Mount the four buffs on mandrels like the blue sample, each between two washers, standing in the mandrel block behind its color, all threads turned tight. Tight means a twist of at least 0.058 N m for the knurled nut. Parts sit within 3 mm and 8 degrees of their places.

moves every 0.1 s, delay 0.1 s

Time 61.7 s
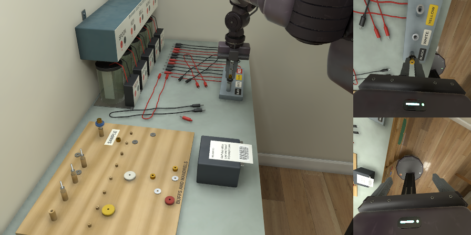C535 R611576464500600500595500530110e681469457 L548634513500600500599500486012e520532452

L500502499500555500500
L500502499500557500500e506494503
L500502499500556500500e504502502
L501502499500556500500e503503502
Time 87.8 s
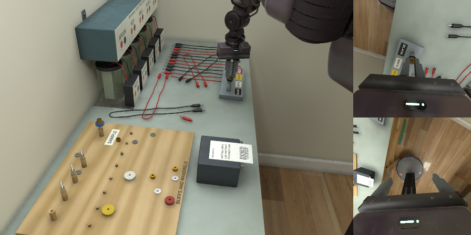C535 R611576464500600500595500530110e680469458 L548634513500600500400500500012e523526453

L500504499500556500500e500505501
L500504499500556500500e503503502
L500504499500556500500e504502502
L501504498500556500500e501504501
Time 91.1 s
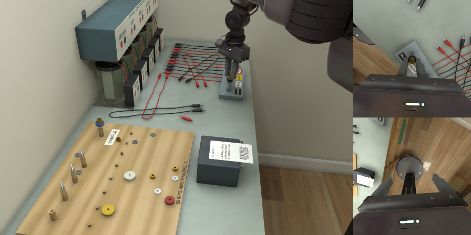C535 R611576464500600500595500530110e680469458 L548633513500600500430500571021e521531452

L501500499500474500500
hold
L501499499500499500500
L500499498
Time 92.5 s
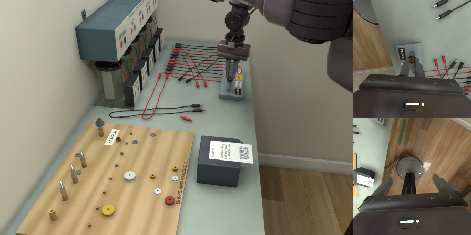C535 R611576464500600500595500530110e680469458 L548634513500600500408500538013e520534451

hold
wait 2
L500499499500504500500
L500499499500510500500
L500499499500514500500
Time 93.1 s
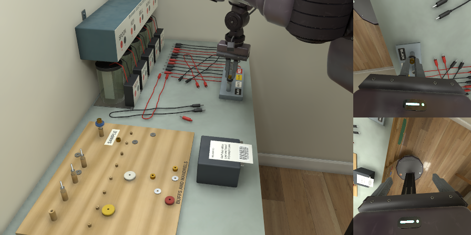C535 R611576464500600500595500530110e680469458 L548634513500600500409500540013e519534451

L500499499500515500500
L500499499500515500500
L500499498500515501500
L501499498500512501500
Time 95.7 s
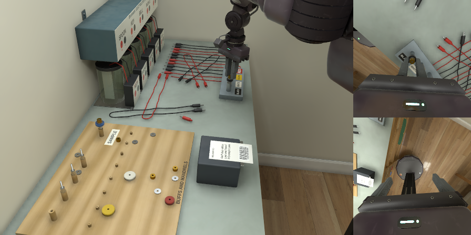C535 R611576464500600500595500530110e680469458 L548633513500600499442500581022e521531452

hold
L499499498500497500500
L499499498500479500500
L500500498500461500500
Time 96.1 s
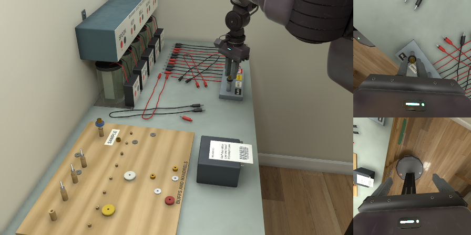C535 R611576464500600500595500530110e680469458 L548633513500600499437500577022e521532452

L500500498500456500500
L500499498500473500500
L500499499500491500500
hold
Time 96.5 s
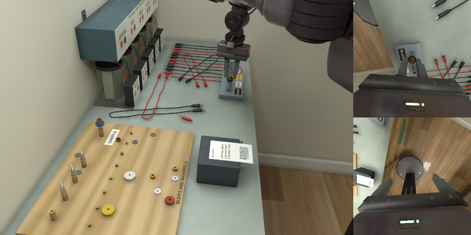C535 R611576464500600500595500530110e680469458 L548634513500600499408500539022e519535451

L501499499
hold
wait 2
L500499499500500501493
hold
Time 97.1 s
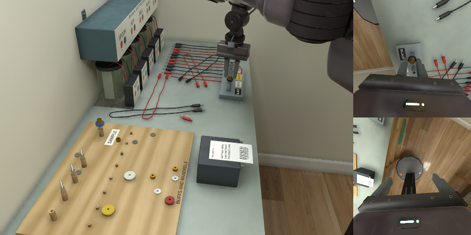C535 R611576464500600500595500530110e680469458 L548633513500600499407500538022e520535452

hold
hold
hold
L500499498501500499494
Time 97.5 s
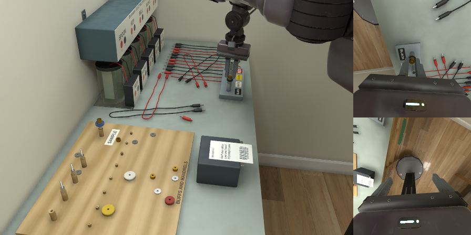C535 R611576464500600500595500530110e680469458 L548633513499600499407500538015e520535452

hold
L501499499500500500500
hold
L501499498500500500495
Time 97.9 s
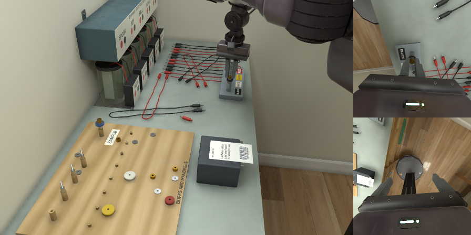C535 R611576464500600500595500530110e680469458 L548633513500600500407500538013e519535451

L500499498500500500500
hold
hold
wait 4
L501500499500503500500
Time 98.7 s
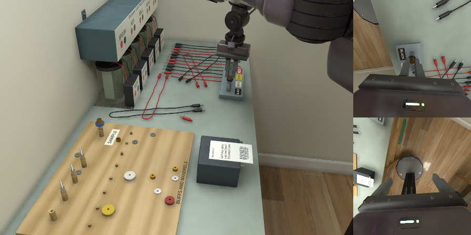C535 R611576464500600500595500530110e680469458 L548633513500600500407500538013e519535451

L501500499500507500500
L501499499500509500500
L500499499500510500500
L500499499500511500500
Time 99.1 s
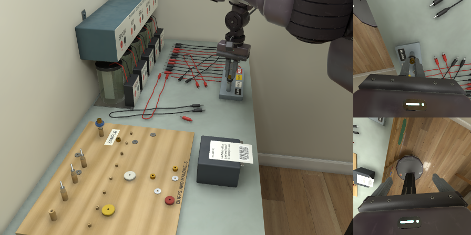C535 R611576464500600500595500530110e680469458 L548633513500600500411500546013e520534451

L501499499500508500500
L501499499500505500500
L501499499500504500500
L500499499500503500500
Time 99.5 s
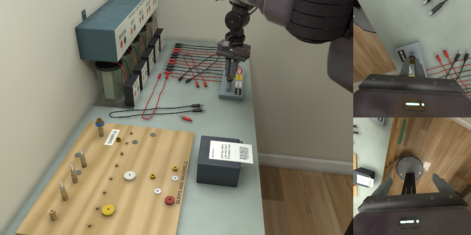C535 R611576464500600500595500530110e680469458 L548633513500600499417500556013e520533452

L500499498500503500500
L500499498500504500500
L500499499500504500500
L500499499500503500500
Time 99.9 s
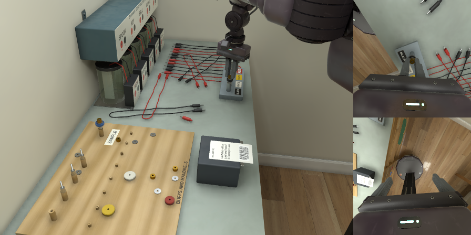C535 R611576464500600500595500530110e680469458 L548633513500600499420500560013e520533452

L501499499501504500500
L501499499501507500500
L500499498500509500500
L500499498500510500500
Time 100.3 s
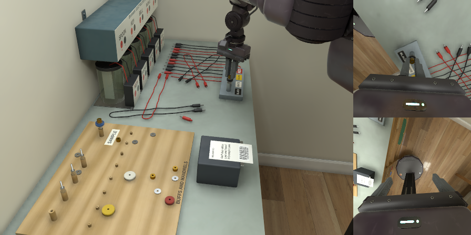C535 R611576464500600500595500530110e680469458 L548633513500600500425500566013e520533452

L501499499500511500500
L501499499500508500500
hold
L500499499500501500500
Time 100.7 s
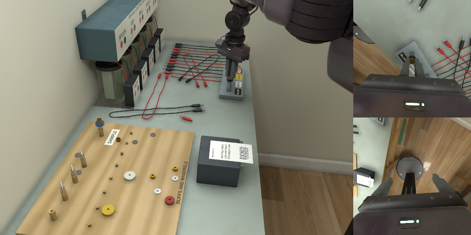C535 R611576464500600500595500530110e680469458 L548633513500600500435500576012e521532452

hold
hold
L500499499500500500510e499513500
Le499513499
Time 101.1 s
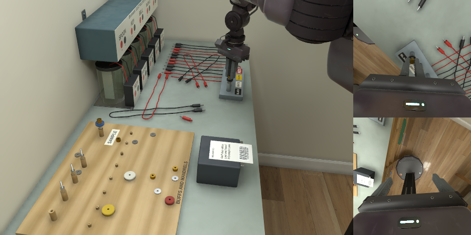C535 R611576464500600500595500530110e680469458 L548633513500600499436500577012e521532452

hold
hold
hold
hold
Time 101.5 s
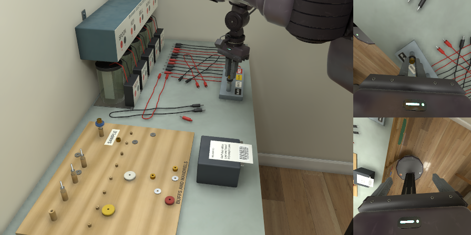C535 R611576464500600500595500530110e680469458 L548633513500600499436500577022e520534451

hold
hold
L501499498501477500500
L501499497501453500500
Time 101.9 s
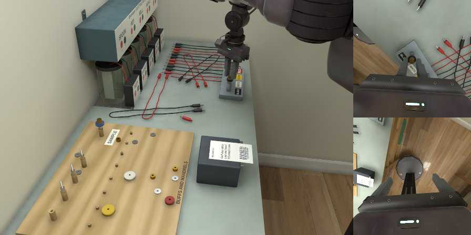C535 R611576464500600500595500530110e680469458 L548633513500600499436500577022e520534451

L500499497500445500500e500506499
L500499498500445500500
L500499500500445500500e504499503
L500500499500445500500
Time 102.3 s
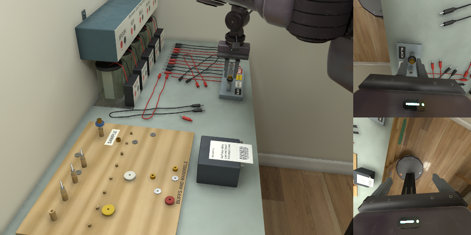C535 R611576464500600500595500530110e680469458 L548633513500600500401500510022e518538450

L501498499500445500500e503501503
L501500498500446500500e504497503
L500499499500446500500
L500499498500445500500e502503502
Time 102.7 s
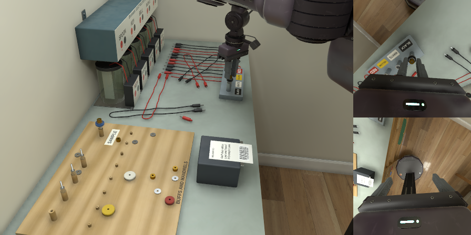C535 R611576464500600500595500530110e680469458 L548633513500600500426500433022e519537451

L500500499500445500500e503498501
L501499500500445500500e504499502
L501499498500445500500e502501501
L501499498500445500500
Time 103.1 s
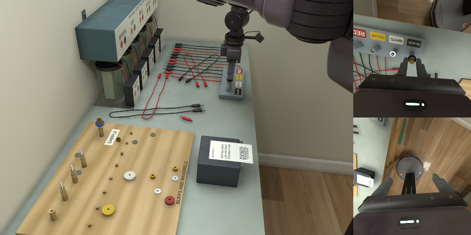C535 R611576464500600500595500530110e680469458 L548633513500600500501500400022e519537451

L500499499500445500500e502501500
L500499499500445500500e503499502
L500499499500446500500e503502503
L500500498500449500478e502501501
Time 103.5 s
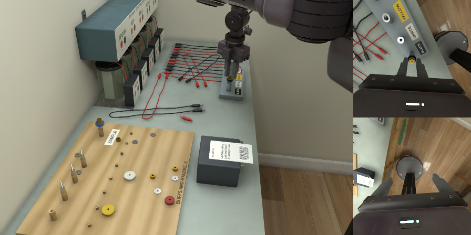C535 R611576464500600500595500530110e680469458 L548633513500600500575500434022e518537450

L500499499500468500500
L500499499500489499500
hold
L501499499500500500500
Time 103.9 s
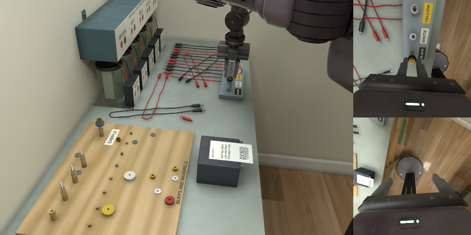C535 R611576464500600500595500530110e680469458 L548633513501600500598499478013e518538450

hold
L501499499500504500500
L501502499500523500500
L501504499500544500500
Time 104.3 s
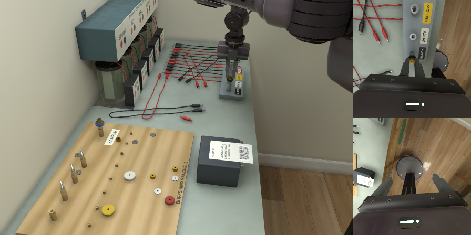C535 R611576464500600500595500530110e680469458 L548633513500600500597499476013e518538450

L501504498501553500500e506490505
Re499501501 L501504498501555500500e507488504
L501504498500555500500e508488504
L501504498499555500500
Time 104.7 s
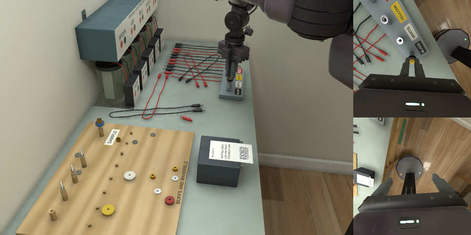C535 R611576464500600500595500530110e680468458 L548634513500600500556500417013e520533452

L501504498500555500500
L501504498500555500500
L501504497500555500500e506496503
L501504497500556500500e504501502
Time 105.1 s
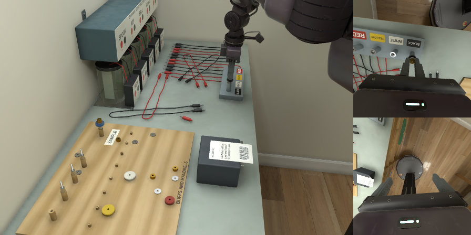C535 R611576464500600500595500530110e680469458 L548634513500600500477500403013e522527453

L501504498500555500500e501502501
L500503498500555500500e501503501
L500503498500555500500e501501501
L500503498500555500500e501502501
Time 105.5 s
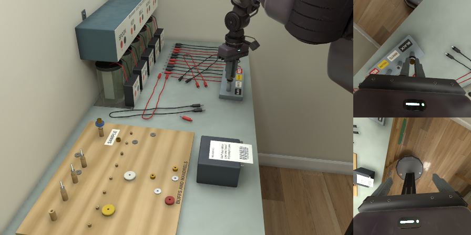C535 R611576464500600500595500530110e680469458 L548634513500600500412500452012e523527453

L500502498500555500500e501504501
L500502498500554500500e501503501
L500503498500555500500e501502501
L500503498500555500500e501503501
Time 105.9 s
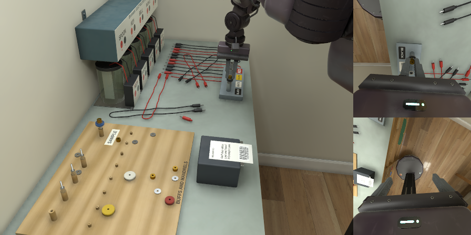C535 R611576464500600500595500530110e680469458 L548634513500600500405500532012e523527453

L500502498500555500500e501504501
L500502498500555500500e501502501
L500502498500555500500e502500501
L501502498500551500500
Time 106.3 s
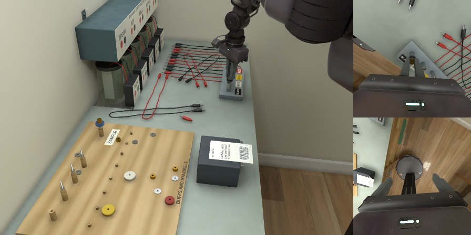C535 R611576464500600500595500530110e680469458 L548634513500600500461500592012e523526453

L501501498500535500500
L501500498500519500500
L500500498500513500500
L500500498500512500500
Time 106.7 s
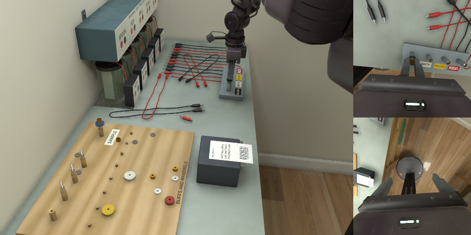C535 R611576464500600500595500530110e681469457 L548634513500600500514499599012e524524453

L501500498500508500500
L501500498500500500500
L501500498500484500500
L500500498500471500512
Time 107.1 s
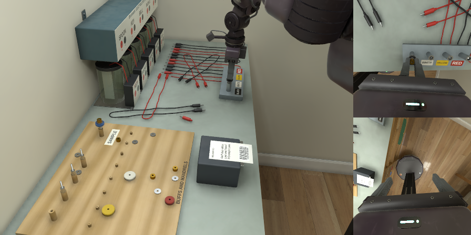C535 R611576464500600500595500530110e681469457 L548634513500600501524499597012e524523453

L500500498500478500500
hold
hold
hold
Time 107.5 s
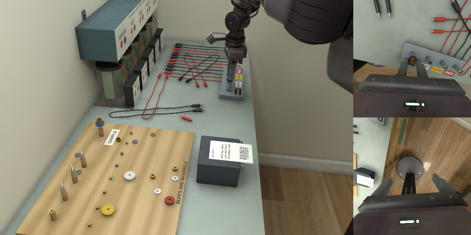C535 R611576464500600500595500530110e681469457 L548634513500600501497499600024e523525453

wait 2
L500498499500500500497
L500497499500496500500
L501497499500479500500
L501499499500461500500
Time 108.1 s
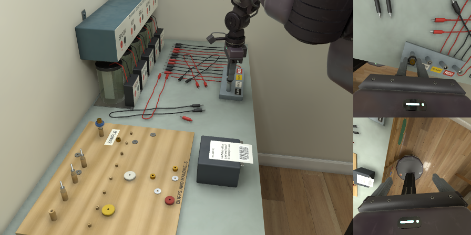C535 R611576464500600500595500530110e681469457 L548634513500600501494499600021e523525453

L500499499500454500500
L500500498500453500500
L500500499500452500500
L500499499500455500479
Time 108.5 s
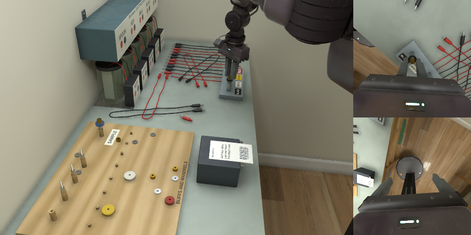C535 R611576464500600500595500530110e681469457 L548634513500600500435500576021e521530452

L500499498500472500500
hold
hold
hold
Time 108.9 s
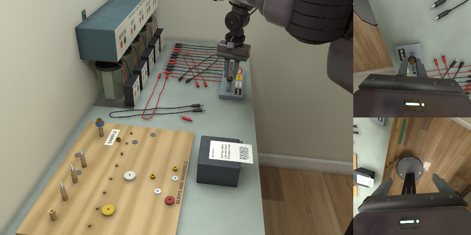C535 R611576464500600500595500530110e681469457 L548634513500600500409500541019e519534451

hold
hold
hold
L501499499500500500504
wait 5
L501499499500503500500
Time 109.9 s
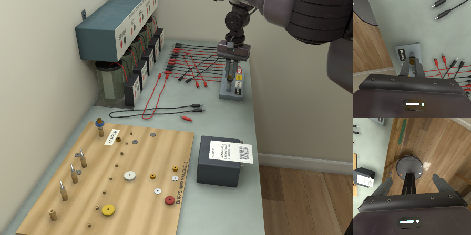C535 R611576464500600500595500530110e681469457 L548634513500600500409500541013e520534451

L501499499500510500500
L501499499501514500500
L501499499501513500500
L501499498500509500500
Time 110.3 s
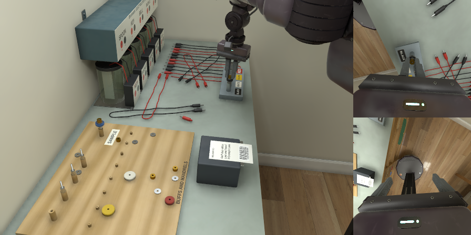C535 R611576464500600500595500530110e681469457 L548634513499600500415499552013e520533451

L500499498500506500500
L500499499500505500500
L500499499500506500500
L501499498500509500500
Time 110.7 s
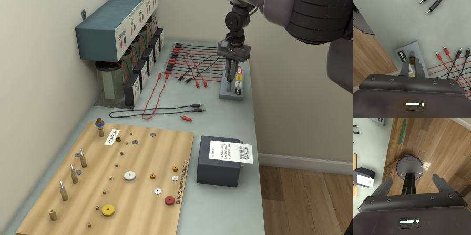C535 R611576464500600500595500530110e681469457 L548634513499600500421499561013e520532452

L501499498500513500500
L501499499500515500500
L501499499499515500500
L501499498500515500500
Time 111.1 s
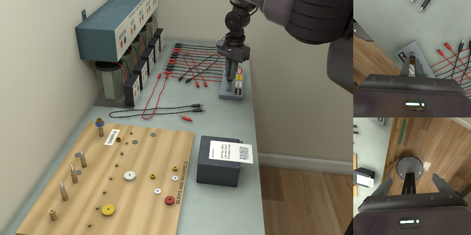C535 R611576464500600500595500530110e681469457 L548634513499600500433499575013e520531452

L501499498500515500500
L500499498500515500500
L500499499500515500500
L500499498500514500500
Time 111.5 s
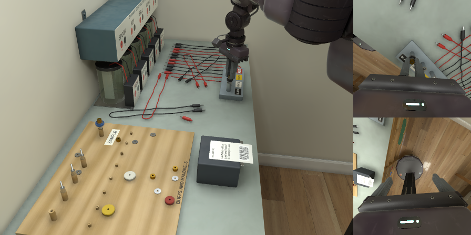C535 R611576464500600500595500530110e681469457 L548634513499600500453499588013e521529452

L501499498500514500500
L501499498499515500500
L501499499499515500500
L501499499500515500500
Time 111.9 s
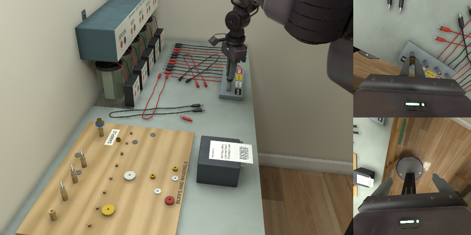C535 R611576464500600500595500530110e681469457 L548634513499600500474500596013e522527452

L501499498500512500500
hold
hold
L500499498500500499510e496511499
